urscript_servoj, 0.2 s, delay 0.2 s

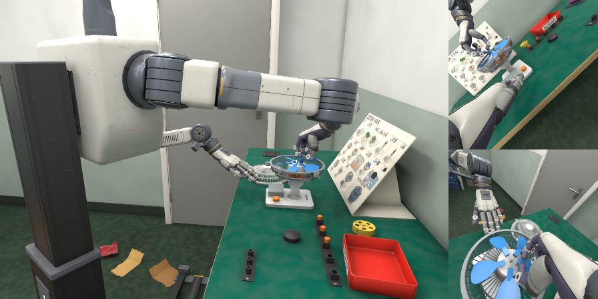R joints 79 48 -91 65 125 -67 -50, 597 -265 1019, -27 10 -96, 46 89 -4, 2, tips 18 34 107, 20 56 108, 6 45 62, -10 43 56, -22 41 51. L joints 33 20 -55 99 49 -60 -15, 475 -44 907, 3 -8 -100, -37 93 -9, 29, tips 56 -104 74, 26 -141 100, 4 -153 102, -18 -145 97, -40 -122 85. Torso joints 813. Base. Camera -334 -716 1356, 72 63 -29, 65 -76 -1
servoj([1.3820, 0.8318, -1.5850, 1.1430, 2.1789, -1.1629, -0.8786]) # right
rq_move(250) # right
set_thumb([0.018, 0.034, 0.107]) # right
set_index([0.020, 0.056, 0.108]) # right
set_middle([0.006, 0.045, 0.062]) # right
set_ring([-0.010, 0.043, 0.056]) # right
set_little([-0.022, 0.041, 0.051]) # right
servoj([0.5682, 0.3568, -0.9524, 1.7230, 0.8466, -1.0497, -0.2588]) # left
rq_move(179) # left
set_thumb([0.056, -0.104, 0.074]) # left
set_index([0.026, -0.141, 0.100]) # left
set_middle([0.004, -0.153, 0.102]) # left
set_ring([-0.018, -0.145, 0.097]) # left
set_little([-0.040, -0.122, 0.085]) # left
set_torso([0.813])
set_base([0.000, 0.000, 0.0000])

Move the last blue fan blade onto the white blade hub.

servoj([1.3957, 0.8248, -1.6324, 1.1261, 2.2202, -1.1500, -0.9044]) # right
rq_move(255) # right
set_thumb([0.020, 0.042, 0.103]) # right
set_index([0.020, 0.049, 0.105]) # right
set_ring([-0.011, 0.043, 0.056]) # right
set_little([-0.021, 0.041, 0.052]) # right
servoj([0.5702, 0.3573, -0.9514, 1.7272, 0.8470, -1.0541, -0.2556]) # left
rq_move(178) # left
set_thumb([0.056, -0.104, 0.075]) # left
set_index([0.026, -0.144, 0.096]) # left
set_middle([0.004, -0.154, 0.102]) # left
set_little([-0.040, -0.123, 0.085]) # left
set_torso([0.811])
set_base([0.000, 0.000, -0.0001])
